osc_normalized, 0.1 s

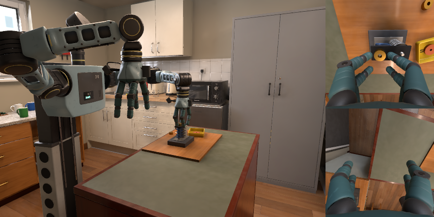R 481 -339 1144, 0 0 -100, 0 100 0, 112, tips 19 -66 131, 19 66 131, -19 66 131, -19 -66 131. L 538 140 988, 0 0 -100, 24 97 0, 30, tips 19 23 131, 19 -23 131, -19 -23 131, -19 23 131. Base. Camera 730 -905 1253, -27 95 -18, 96 27 -1

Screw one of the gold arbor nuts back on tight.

[0.000, 0.000, 0.000, 0.000, 0.000, 0.000, -1.00, 0.000, 0.000, 0.000, 0.000, 0.000, 0.000, 0.000, 0.000, 0.000, 0.000, 0.000, 0.000, 0.000, 0.000, 0.000, 0.000, 0.000, 0.000, 0.45, 0.000, 0.000, 0.000, 0.000, 0.000, 0.000, 0.000, 0.000, 0.000, 0.000, 0.000, 0.000, 0.000, 0.000, 0.000]
